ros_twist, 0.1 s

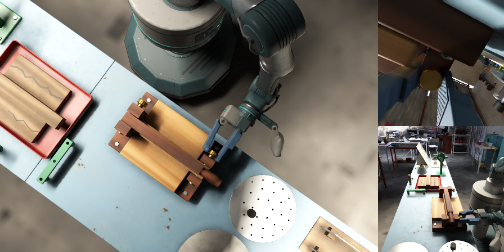R 483 -317 78, 16 -99 1, 98 16 -15, 28. Base. Camera 437 -390 1314, -6 6 -100, 71 71 0

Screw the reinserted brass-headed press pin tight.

twist: {linear: {x: 0.000, y: -0.007, z: -0.044}, angular: {x: -0.37, y: 2.18, z: -0.04}}
gripper: {position: 0.044}
cmd_vel: {linear: {x: 0.000, y: 0.000}, angular: {z: 0.00}}
